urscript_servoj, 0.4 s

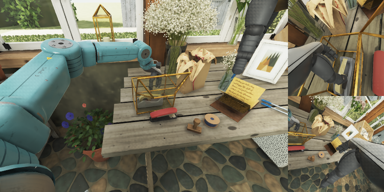R joints 138 4 -77 83 -94 102 -102, 481 41 1179, 0 0 -100, 100 0 0, 96, tips 15 -12 123, 21 106 124, 4 106 125. L joints 113 48 -108 71 94 -56 30, 657 338 887, -18 -14 -97, -98 -6 19, 61, tips 15 -9 124, 22 -85 126, 4 -85 126. Torso joints 202. Camera 183 52 1266, 62 47 -62, 60 -80 0
servoj([2.4083, 0.0730, -1.3459, 1.4483, -1.6341, 1.7865, -1.7772]) # right
rq_move(0) # right
set_thumb([0.015, -0.012, 0.123]) # right
set_index([0.021, 0.106, 0.124]) # right
set_middle([0.004, 0.106, 0.125]) # right
servoj([1.9747, 0.8388, -1.8929, 1.2360, 1.6371, -0.9747, 0.5234]) # left
rq_move(93) # left
set_thumb([0.015, -0.009, 0.124]) # left
set_index([0.022, -0.085, 0.126]) # left
set_middle([0.004, -0.085, 0.126]) # left
set_torso([0.202])

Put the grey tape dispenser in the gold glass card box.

servoj([1.9059, 0.8191, -1.8181, 1.1284, 1.8498, -0.9618, 0.0857]) # left
set_index([0.022, -0.084, 0.126]) # left
set_middle([0.004, -0.084, 0.126]) # left
